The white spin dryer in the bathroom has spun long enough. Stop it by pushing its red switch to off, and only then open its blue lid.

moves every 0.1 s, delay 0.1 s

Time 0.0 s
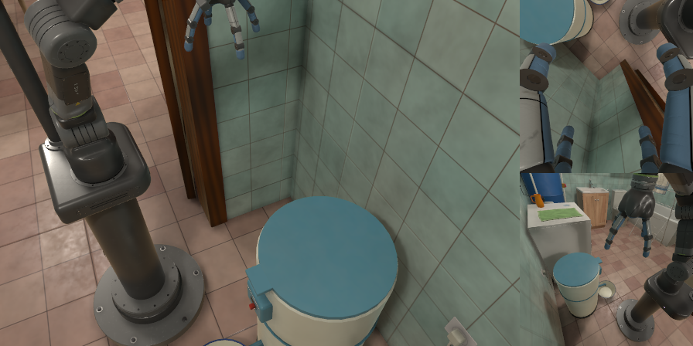C548 R479616459500600500452500588150t500414647i586500647m500586647r414500647e406595423

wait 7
R500501499
R501506495499499499500
R502514490497498499500
R503527480494496498500
R503538472492494497500
R503547465491493497500
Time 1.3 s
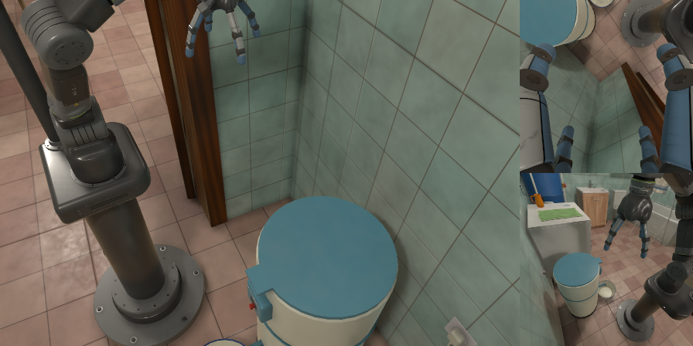C548 R480620456501600497450503587150t500414647i586500647m500586647r414500647e404595421

R503552461490492496500
R504554459490492496500e484509471
R504555459490492496500e485511471
R504555459490492496500e486512472
R504555459490491496500e486512475
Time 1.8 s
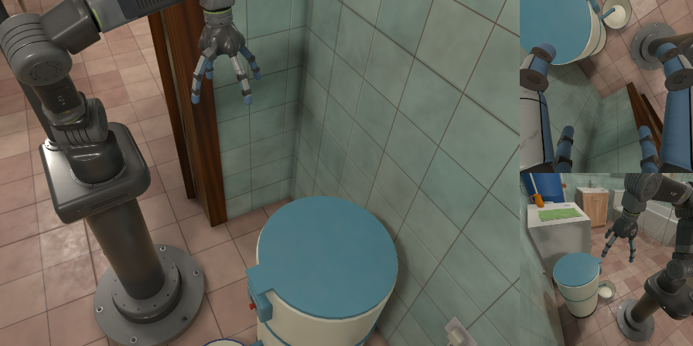C548 R482641440507598484442517579150t500414647i586500647m500586647r414500647e397598411

R503555458490491496500e485512476
R502555457490491496500e484512477
R501555457491491495500e483513477
R500555457491490495500e481513478
R498555457492490494500e480514479
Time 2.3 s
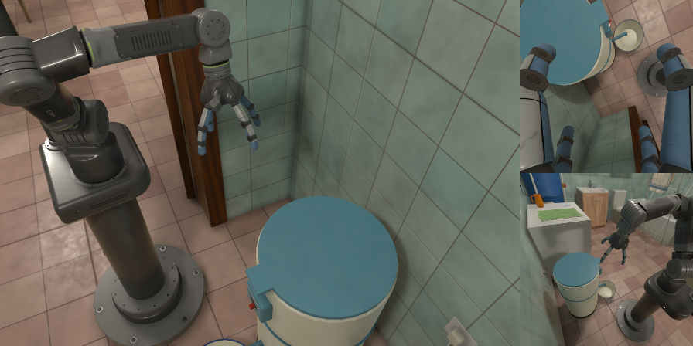C548 R483664422515595471434531568150t500414647i586500647m500586647r414500647e390603401

R497554457492489494500e479514480
R495554456493489494500e477515481
R495554456493488493500e477515482
R493554456494488493500e476516483
R492554456494488493500e476517483
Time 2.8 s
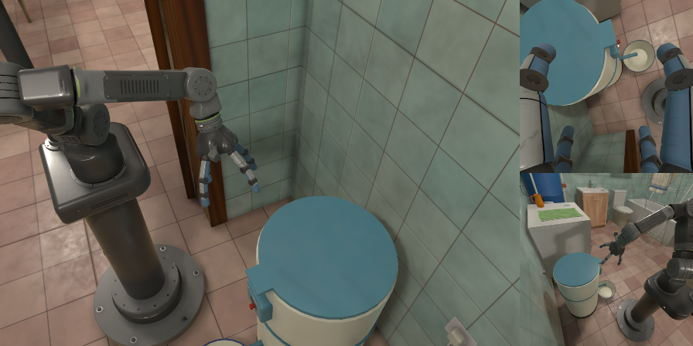C548 R482689402529589464427545551150t500414647i586500647m500586647r414500647e380610391

R491554456495488493500e476519483
R490554456496487493500e474523482
R488554456498486492500e471528480
R486553456499485492500e467534479
R485554456500483492500e463540479
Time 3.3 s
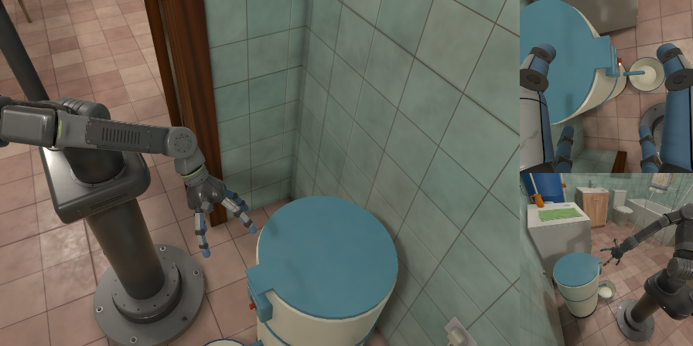C548 R478709385543583465424554536150t500414647i586500647m500586647r414500647e372617385

R484554457501482492500
R484556458502482491500
R484557460502481491500
R485559462503481491500
R487560465503480491500
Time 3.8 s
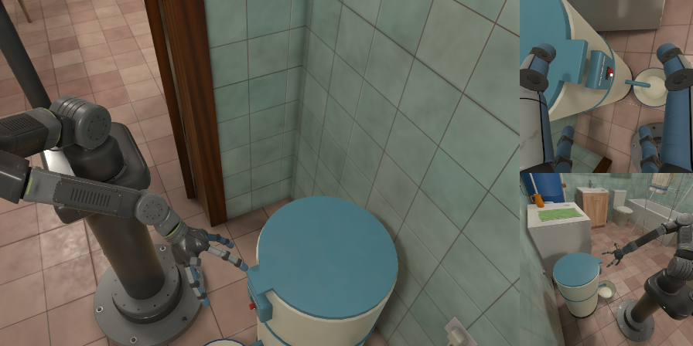C548 R473731368560578479424563518150t500414647i586500647m500586647r414500647e357635378

R491562468503480490500
R495562470502480490500
R499561474502480490500
R501556478501481491500
R501546485501484493500
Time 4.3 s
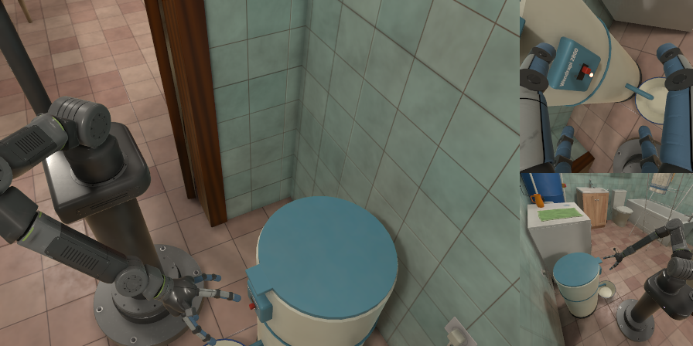C548 R469757355573569501431573499150t500414647i586500647m500586647r414500647e365645371

R501534491501488495500
R501520496
hold
hold
hold
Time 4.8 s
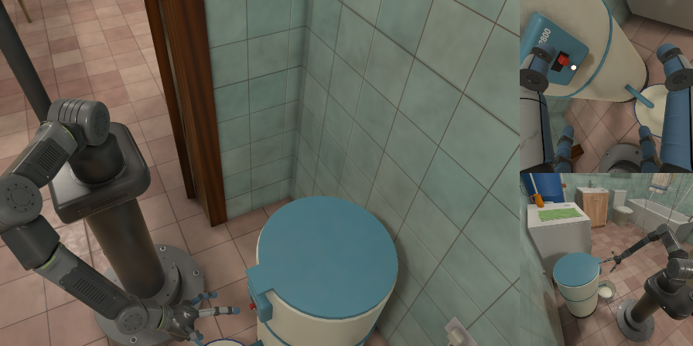C548 R470770351576563514438577489150t500414647i586500647m500586647r414500647e375656367

hold
hold
hold
R500499499
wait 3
R505505501
R510511503
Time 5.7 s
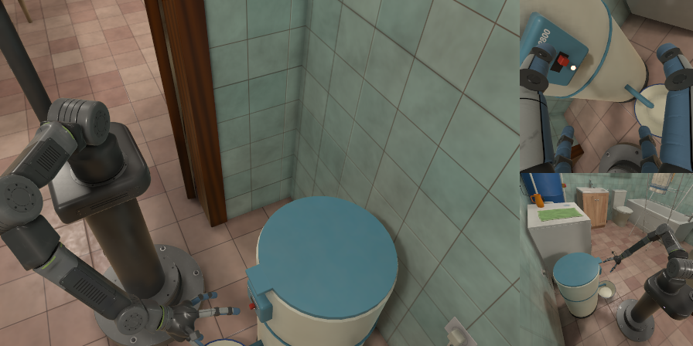C548 R470770351576563514437577489150t500414647i586500647m500586647r414500647e375656367

R516518505500500499500
R519521505
R520522506
R520521505
R517519505499500500500
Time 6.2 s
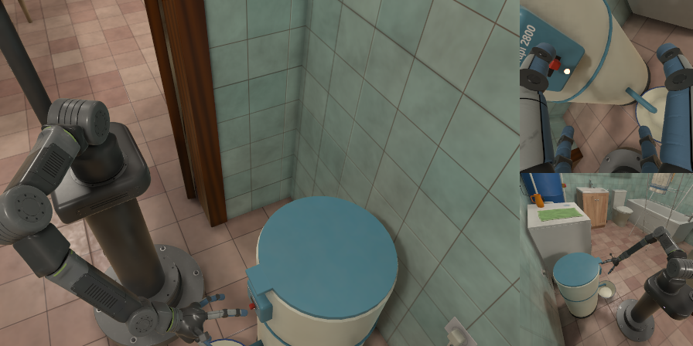C548 R476776353577563514438578489150t500414647i586500647m500586647r414500647e378663365

R514516504e513514499
R508510504e509508500
R503505505e504503500
R499501506e497501500
R497500509e494500500
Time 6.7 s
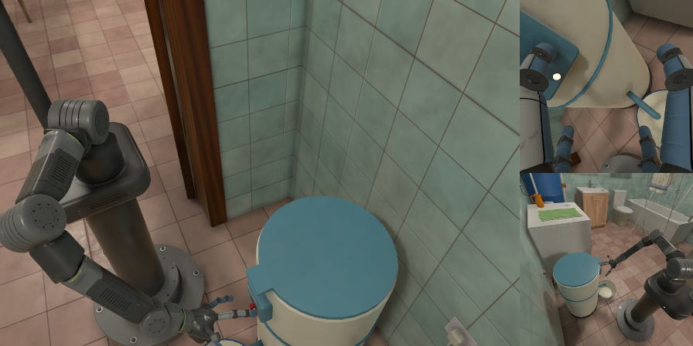C548 R481782354577563513438578489150t500414647i586500647m500586647r414500647e382669365

R496499510e493500500
R495500511e493499500
R495500512e493500500
R495500515e492500500
R495500515e491501500
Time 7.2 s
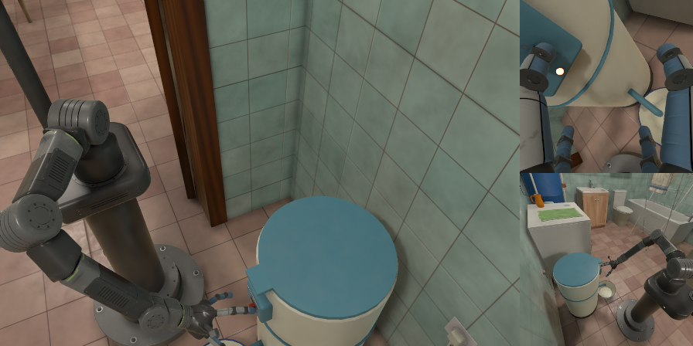C548 R480782357576563513437577490150t500414647i586500647m500586647r414500647e380668365

R496500514e492502500
R496500514e493502500
R497500512e494502500
R497500510e495502500
Re496502500
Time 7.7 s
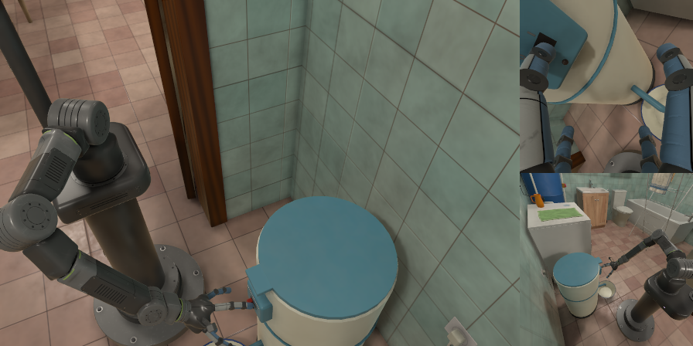C548 R478782361576563512437577492150t500414647i586500647m500586647r414500647e378668365

hold
hold
R495498502
R492495496
R491486493497496497500
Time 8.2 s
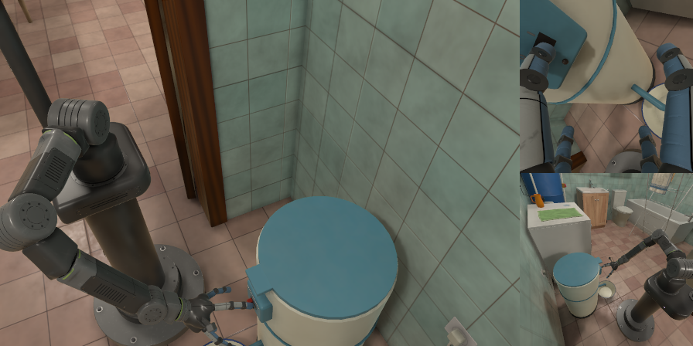C548 R478782361576564512437577493150t500414647i586500647m500586647r414500647e378668365

R494477494
R499468497498498497500
R504464502
R510464506500499498500
R515468509
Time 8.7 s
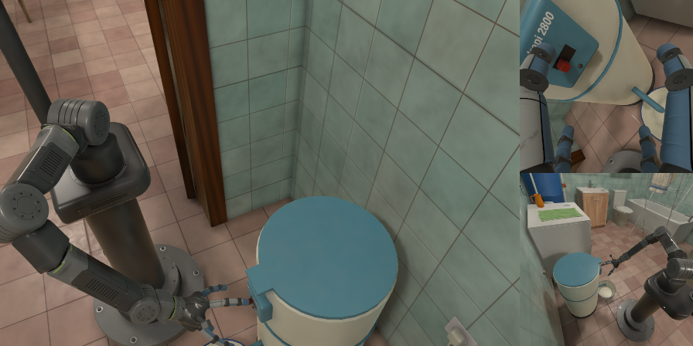C548 R476773359577562513439579489150t500414647i586500647m500586647r414500647e376660366

R518473510501500498500
R517478509
R513481507e504488502
R508482505500500499500e504486503
R504482503e503484504
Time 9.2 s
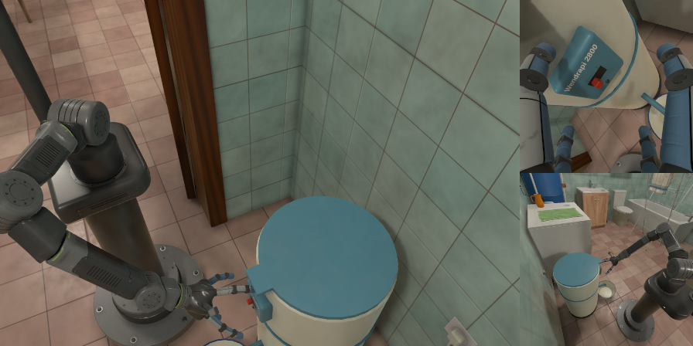C548 R482761363579560513441580490150t500414647i586500647m500586647r414500647e376653367

R502482501e501484504
R501480500e500482505
R501478500
R502473501
R504469501500499499500t500498499
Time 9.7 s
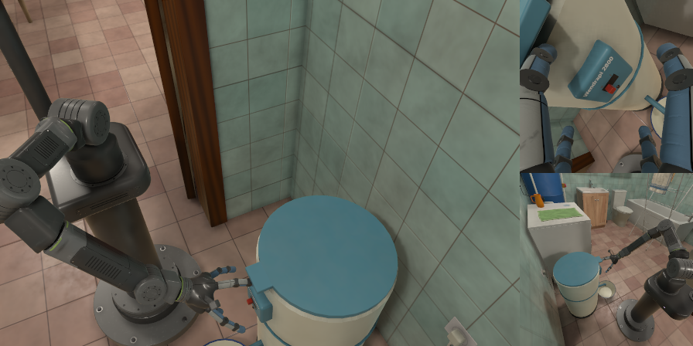C548 R484754363579560513441580489150t500415647i586500647m500586647r414500647e377646369

R507461503e499471511
R510454504e500467514
R513445506500500499500t500497499e503458520
R515438506e508451527
R517434508500500499500e512448532
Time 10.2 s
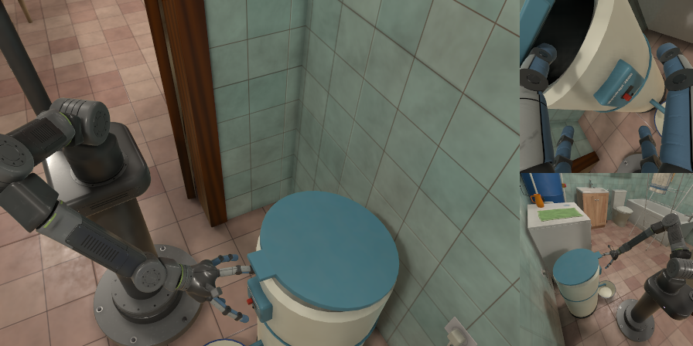C548 R487735365580559514442581489150t500414647i586500647m500586647r414500647e378629376

R520433509501499499500e510452533
R523434511501499499500e509458533
R526435512e510463533
R530437514500500498500e514465534
R533439515500500498500
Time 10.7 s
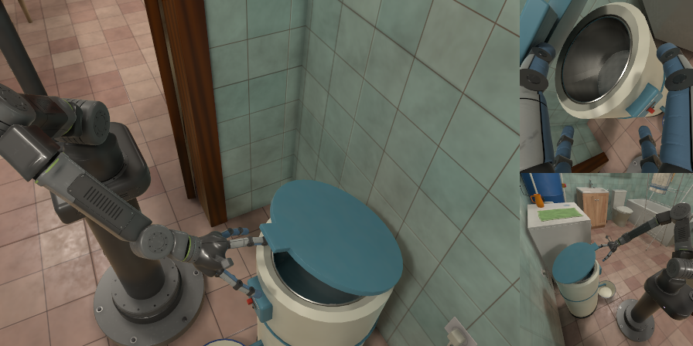C548 R495710368580558515443581489150t500414647i586500647m500586647r414500647e381614387

R536442517
R539444518500499498500
R542446519
R545449521e519489519
R548452522500500498500
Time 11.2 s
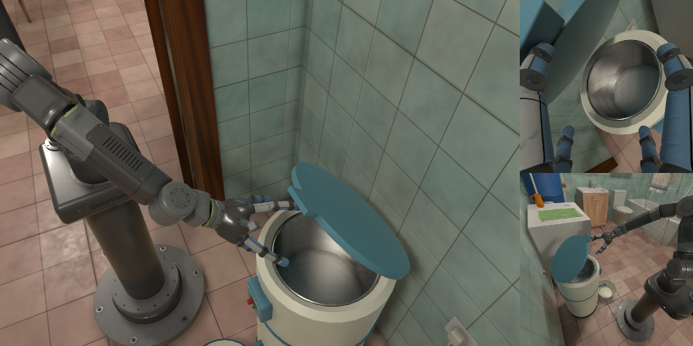C548 R510686375581556515445583489150t500414647i586500647m500586647r414500647e389603401

R550455523e521498509
R552458524t500499499e525501507
R554461525500500498500e528504504
R556466526e532508502
R558469527e535512499
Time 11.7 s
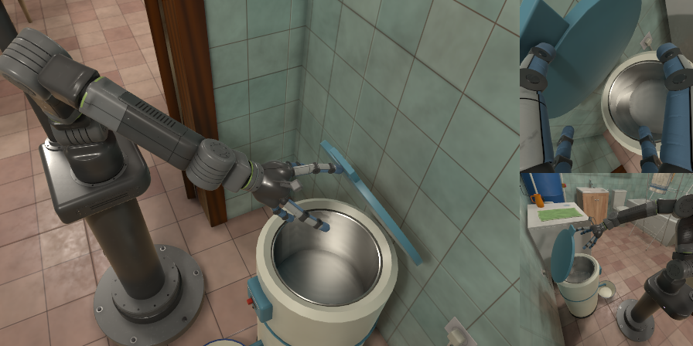C548 R531668384582555515446583489150t500414646i586500647m500586647r414500647e399601406

R559474527501500499500e538516497
R558477527501500498500t500499500e540519497
R554483525e539520498
R549486523e537520501
R542491520e534518504
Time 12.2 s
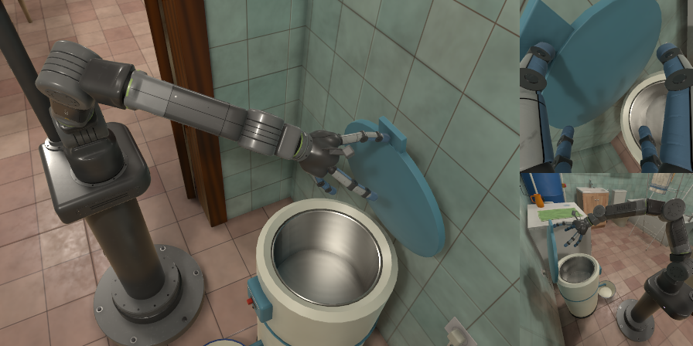C548 R557656396583553516448585489150t500413646i586500647m500586647r414500647e418609405

R537493517500500499500t500501501e531517505
R532496515e527517505
R529497513e525516506
R526498512e523515507
R525499512e523516507
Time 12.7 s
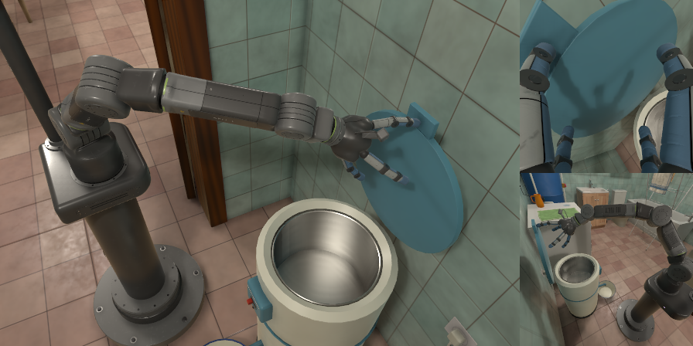C548 R570654402583553516448585490150t500414647i586500647m500586647r414500647e428615406

R524499512e522517506
R523500511500500499500
R521500510
R518500508
R512501505
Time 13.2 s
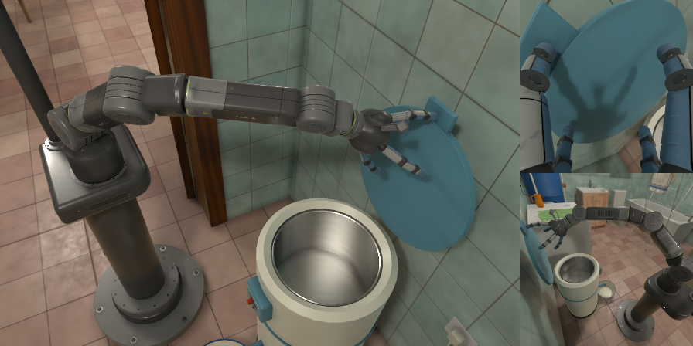C548 R580653406584552517449585489150t500414647i586500647m500586647r414500647e437622409

R506500503
hold
hold
hold
R494498498
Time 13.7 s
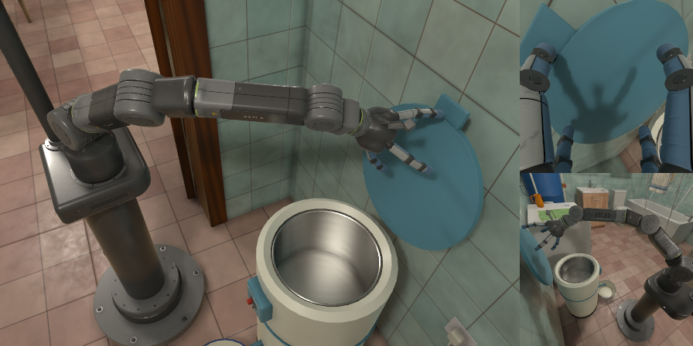C548 R583653408584552516449585489150t500414647i586500647m500586647r414500647e440625411

R487497495
R475493491
R465491488
R455487484
R449487483
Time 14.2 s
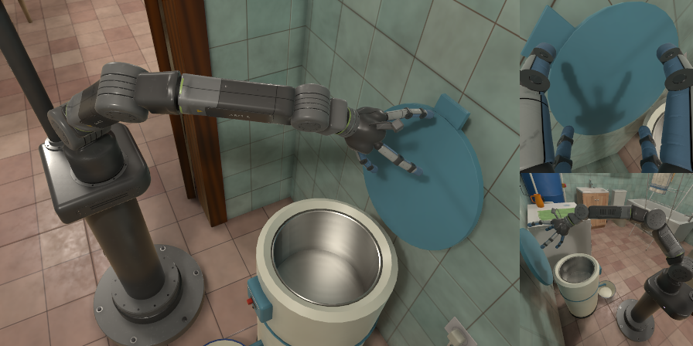C548 R575651405584552516449586489150t500414647i586500647m500586647r414500647e433619408

R449487482
R453488484
R463490487
R474493491
R485497495
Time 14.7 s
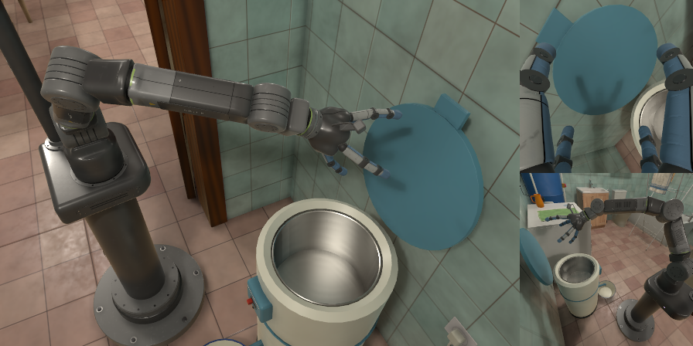C548 R556646399584552516449586489150t500414647i586500647m500586647r414500647e414608403

R493498498
hold
hold
hold
hold
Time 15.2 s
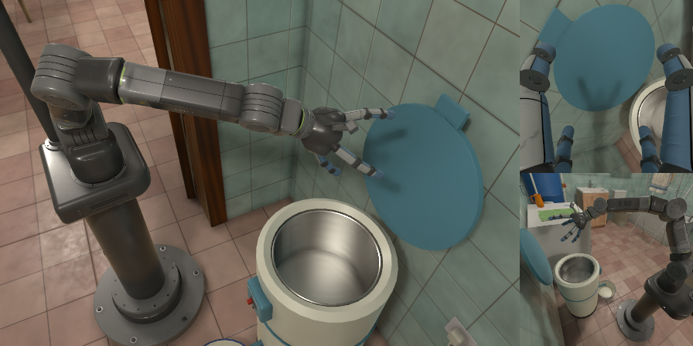C548 R553645398584552516449585489150t500414647i586500647m500586647r414500647e411607403

hold
hold
hold
hold
hold
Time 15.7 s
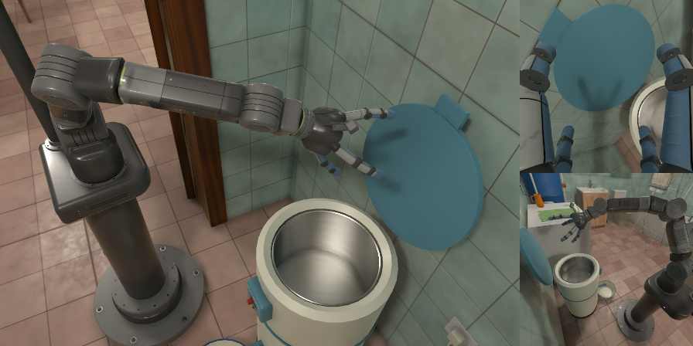C548 R553645398584552516449585489150t500414647i586500647m500586647r414500647e411607403

done
